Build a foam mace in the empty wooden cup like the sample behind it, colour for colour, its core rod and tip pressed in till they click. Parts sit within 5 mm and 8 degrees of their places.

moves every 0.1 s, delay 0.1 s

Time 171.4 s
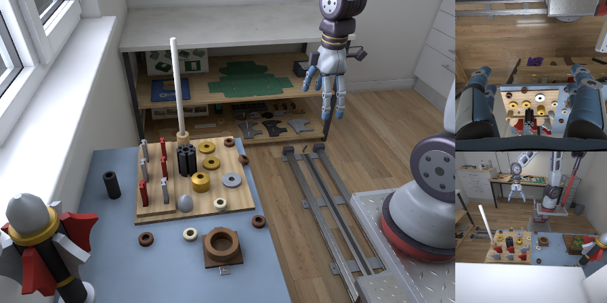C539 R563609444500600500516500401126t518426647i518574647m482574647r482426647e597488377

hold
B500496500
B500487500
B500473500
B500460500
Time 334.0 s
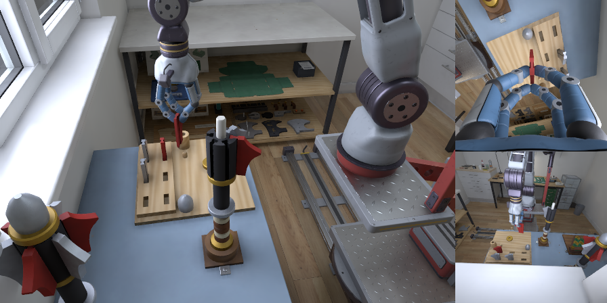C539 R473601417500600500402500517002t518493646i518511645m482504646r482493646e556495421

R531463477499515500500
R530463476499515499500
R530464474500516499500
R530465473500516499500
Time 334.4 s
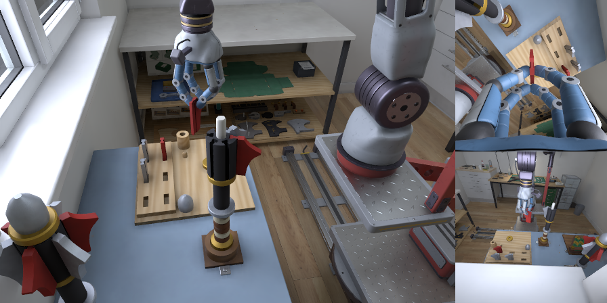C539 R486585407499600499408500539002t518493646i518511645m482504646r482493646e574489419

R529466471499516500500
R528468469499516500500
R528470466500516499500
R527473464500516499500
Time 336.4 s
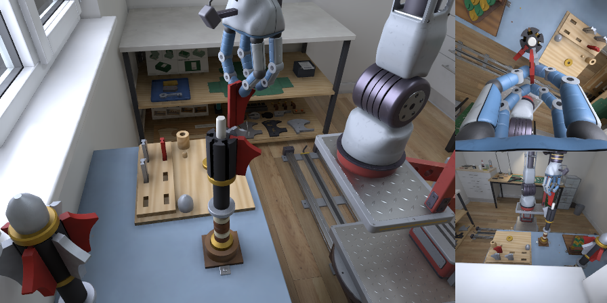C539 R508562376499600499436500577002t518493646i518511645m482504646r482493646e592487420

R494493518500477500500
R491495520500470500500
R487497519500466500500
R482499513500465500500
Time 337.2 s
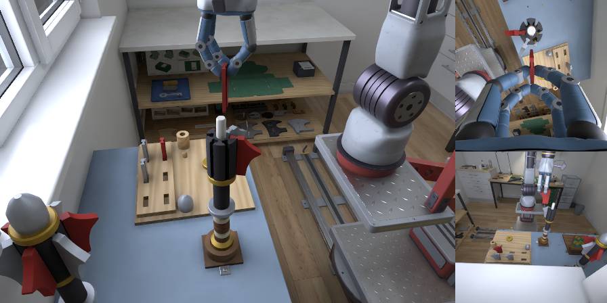C539 R498558387500600499400500506002t518493646i518511645m482504646r482493646e586487419

R485507488500472501500
R492508488500481501500
R497507490500489500500
R499505494
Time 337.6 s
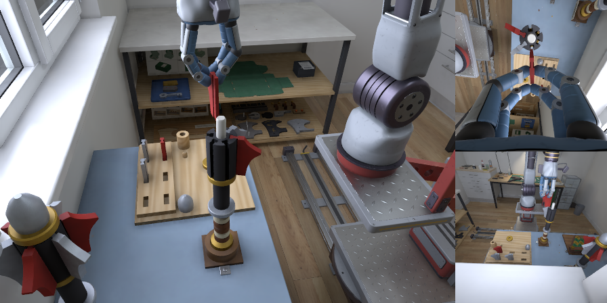C539 R491561382500600499406500467002t518493646i518511645m482504646r482493646e579488416

R500502498
hold
R500500500499500500500
hold
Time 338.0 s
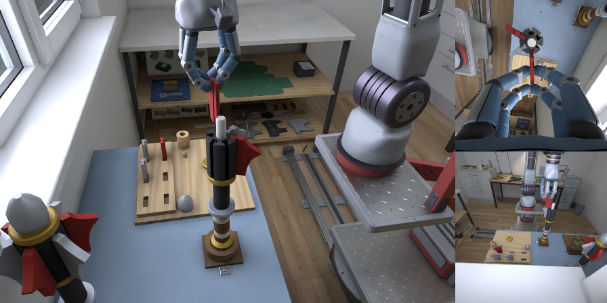C539 R491562381501600499407500463002t518493646i518511645m482504646r482493646e578489415

R500500500
hold
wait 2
R500502500501499500500
R500505501501498500500
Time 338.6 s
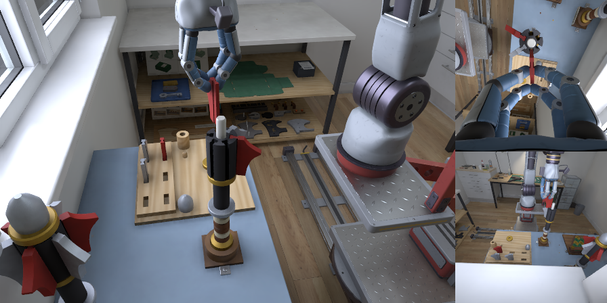C539 R491562381501600498407500463002t518493646i518511645m482504646r482493646e578489415

R500506501
R500505501
R500505500
R500506500
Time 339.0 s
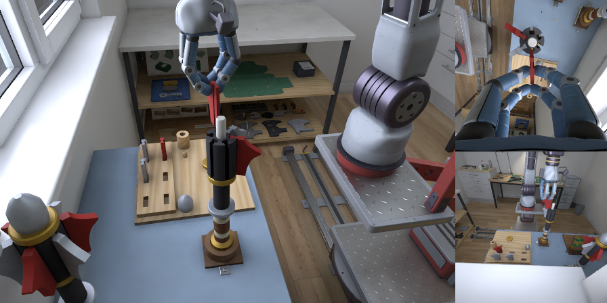C539 R491564381501600499408501461002t518493646i518511645m482504646r482493646e578489415

R500506500
R500504500
R500502500
hold
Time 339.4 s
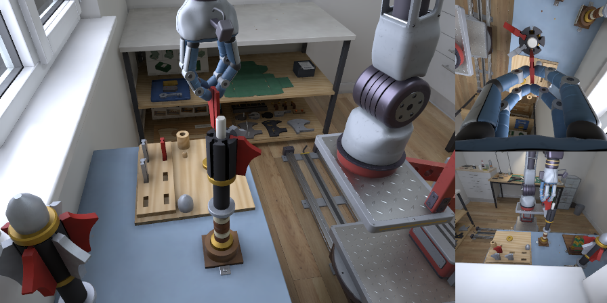C539 R491566381501600499408501461002t518493646i518511645m482504646r482493646e577489415

hold
hold
R500506499
R500514498
R501526499
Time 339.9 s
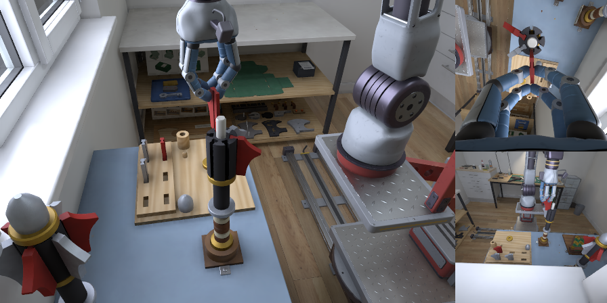C539 R491567381501600499408501461002t518493646i518511645m482504646r482493646e577489415

R501534500
R500534500
R500528500
R502518501500503501500
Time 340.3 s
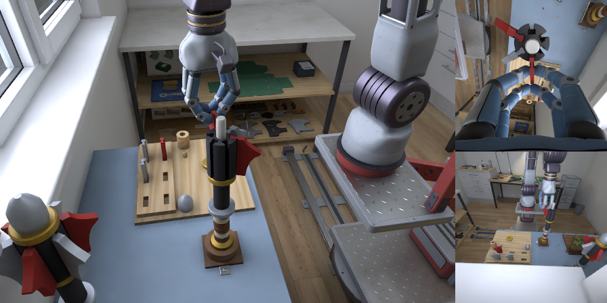C539 R491578381501600499408501461002t518493646i518511645m482504646r482493646e574489414

R503510502500506501500
R505504502500511500500
R506501502500515500500
R509500502500517500500
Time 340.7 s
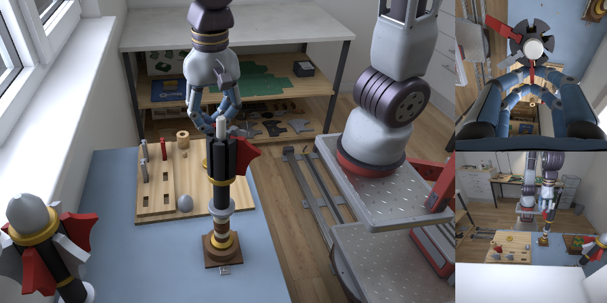C539 R492585381501600499405500469002t518493646i518511645m482504646r482493646e574489414

R510500501500518500500
R509500500500519500500
R509500500500519500500
R509500500500518500500
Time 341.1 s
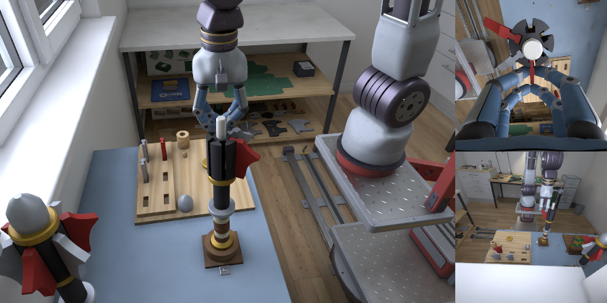C539 R496585382500600499400500492002t518493646i518511645m482504646r482493646e578489415

R509500499500518500500
R509500498500519500500
R509500498500519500500
R509499497500518500500
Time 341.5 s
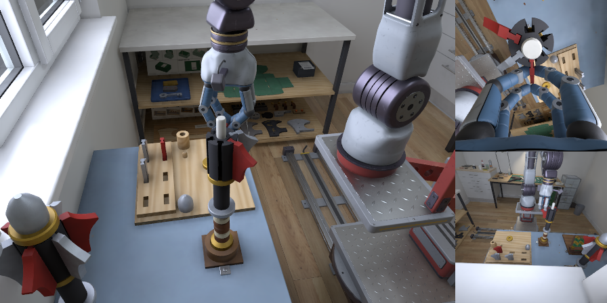C539 R500585381500600499403500522002t518493646i518511645m482504646r482493646e581488416

R509500496500518499500
R509500495500519499500
R508500495500519500500
R507500495500518500500
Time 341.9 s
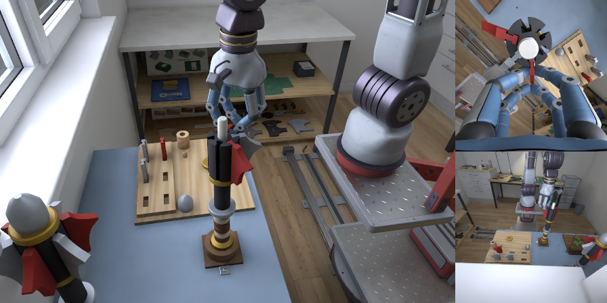C539 R504585380500600499412501548002t518493646i518511645m482504646r482493646e583488417

R507500494500518500500
R506501494500518500500
R506501495500516500500
R504502496500512500500
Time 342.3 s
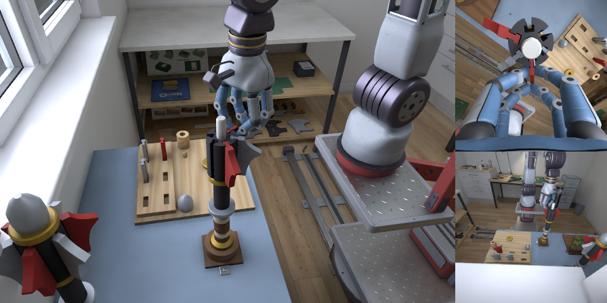C539 R507585377499600499428500570002t518493646i518511645m482504646r482493646e585488417

R503501497500507500500
R501500498500503500500
hold
R500500500
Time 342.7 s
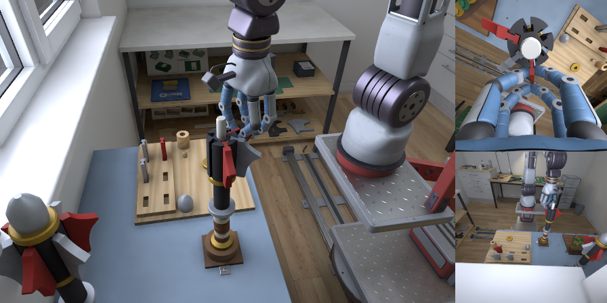C539 R508586376499600499437500578002t518493646i518511645m482504646r482493646e586488417

hold
hold
hold
Rt500505498i500492497m500491496r500509496
R500501500t500501500i500499500m500499500r500501500
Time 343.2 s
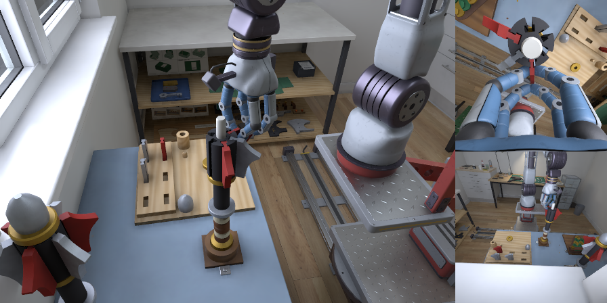C539 R508586376499600499437500578002t518493646i518511645m482504646r482493646e586488417

Rt500499500i500501500m500501500r500499500
hold
R500500500t500499499i500500499m500500499r500499499
R500499500i500500499m500501499
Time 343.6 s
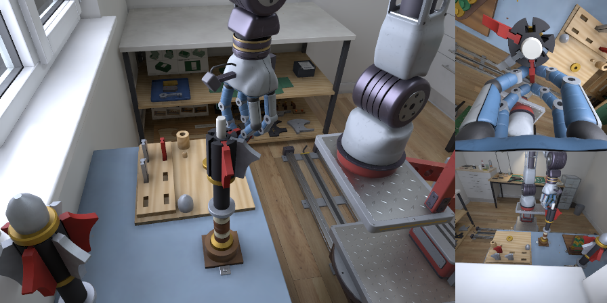C539 R508586376499600499437500578007t518491646i518513646m482506646r482491646e586488417

R500498500t500496500i500504500m500505500r500495500
R500497501t500490500i500510500m500512500r500491500
R501493501t500487501i500514501m500515501r500488501
R502488502t500488501i500513501m500516501r500487501
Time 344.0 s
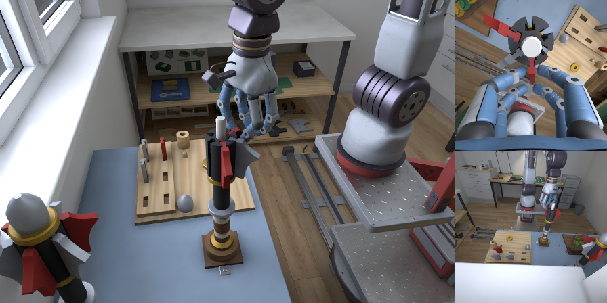C539 R508585376499600499437500578020t518483646i518519646m482513646r482485646e586488417

R503479504t500492500i500509500m500512500r500490500
R501472507500499500500i500504500r500493500
R491476514500495500500t500498500i500501500
R479487521500490499500i500499500
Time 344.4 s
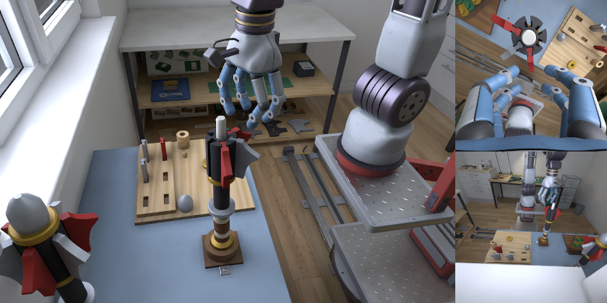C539 R509577378499600499437500577040t518473646i518530646m482526646r482474646e590487419

R468499527500485499500i500498500
R462508530501483500500
R460517531501482501500
R461522530500483500500
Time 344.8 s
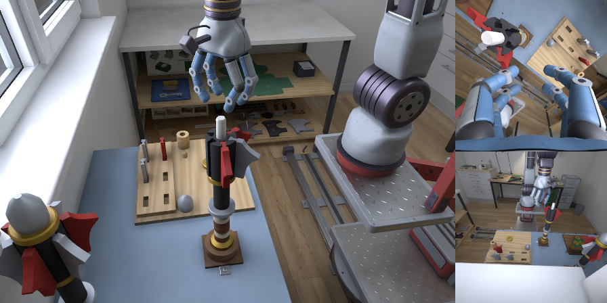C539 R497575388500600499423501564040t518473647i518528646m482527646r482473646e583488418

R461526529500483500500
R462529527500484501500
R464531526501484501500
R465532526501484501500
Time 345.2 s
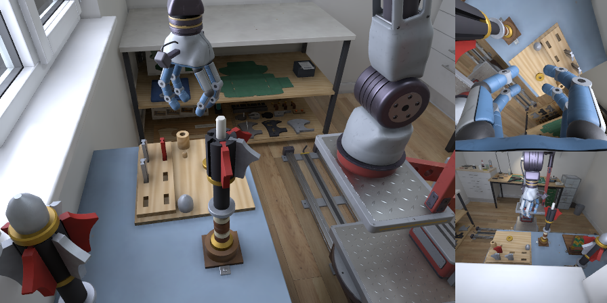C539 R479587402500600499409501541039t518473647i518528646m482527646r482473646e568491417

R465534525500485501500
R466534524500485501500
R466535523500485500500
R467535523501485500500
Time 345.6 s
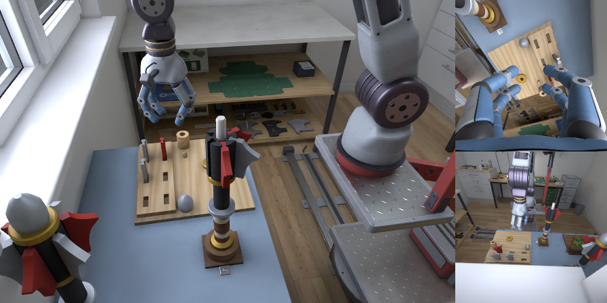C539 R464602413500600499402500519039t518473647i518528646m482527646r482473646e551497419

R466536523501486501500
R467536523500486501500
R468538522500486501500
R470539521500487500500
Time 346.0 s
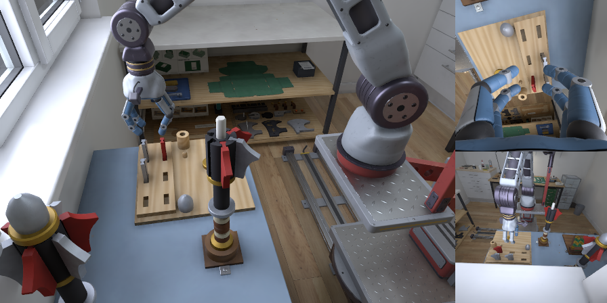C539 R450617423501600500400501498039t518473647i518528646m482527646r482473646e534507422

R475537516500489501500
R482534512500492501500
R491525506
R496518503
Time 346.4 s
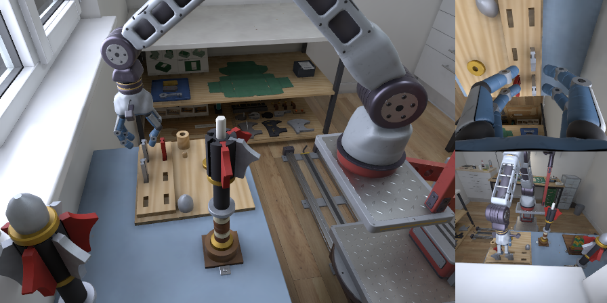C539 R440632429500600500401500483039t518473647i518528646m482527646r482473646e521518425

R499508501500499500500
hold
hold
hold
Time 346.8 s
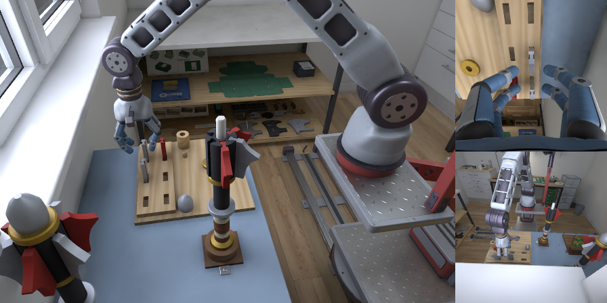C539 R440635429500600500402500482039t518473647i518528646m482527646r482473646e518521426

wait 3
R500505500t500504500i500497500m500497500r500503500
R499511500t500505500i500496500m500496500r500504500
R499516499t500505500i500496500m500496500r500504500
R500518499t500505500i500496500m500496500r500504500
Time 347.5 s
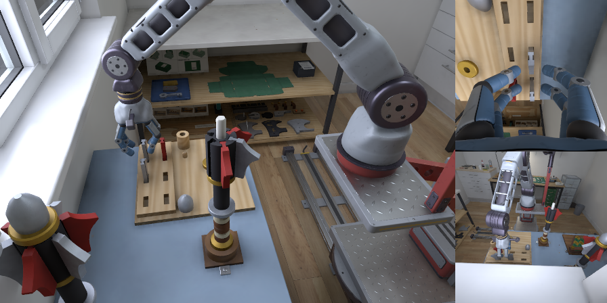C539 R440638429500600500402500482033t518477647i518525646m482524646r482475646e517521426

R500519500t500505500i500496500m500496500r500504500
R500517500t500505500i500496500m500496500r500504500
R500513500t500505500i500496500m500496500r500504500
R500509500t500505500i500496500m500496500r500504500
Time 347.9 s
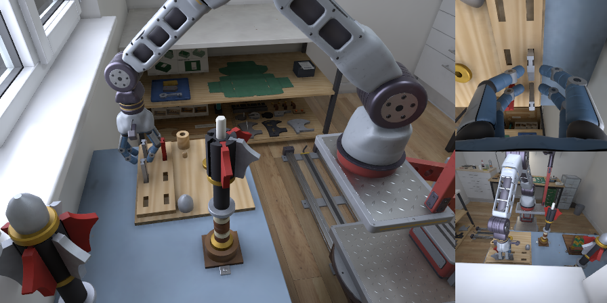C539 R440645429501600500402500482022t518483647i518521646m482520646r482480646e514525426

Rt500505500i500496500m500496500r500504500
Rt500505500i500496500m500496500r500504500
Rt500505500i500496500m500496500r500504500
Rt500505500i500496500m500496500r500504500
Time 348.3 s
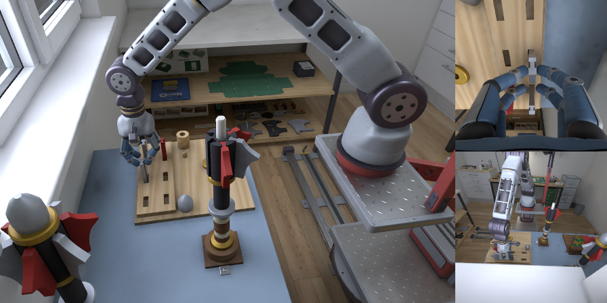C539 R440647429500600500402500482011t518489647i518516646m482515646r482484646e513526426

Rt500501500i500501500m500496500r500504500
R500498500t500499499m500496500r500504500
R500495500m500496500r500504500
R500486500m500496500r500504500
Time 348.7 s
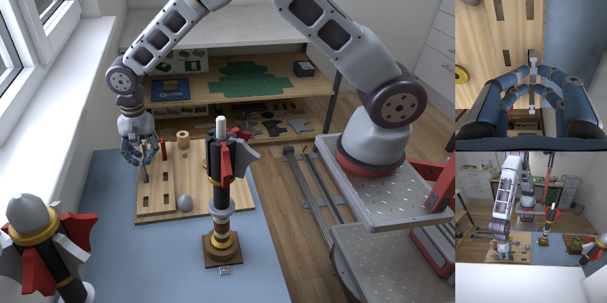C539 R440646429500600500402500482011t518490647i518517647m482511646r482489646e514526426

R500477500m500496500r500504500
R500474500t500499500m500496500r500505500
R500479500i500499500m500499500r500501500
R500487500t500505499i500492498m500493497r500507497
